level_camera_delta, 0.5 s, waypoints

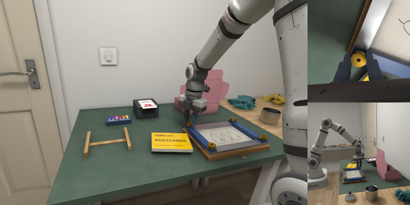R 173 321 613, 0 100 1, 68 0 -73, 25. Camera 376, 1 35 94, 100 -4 0

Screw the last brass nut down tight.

R501499500500629501491
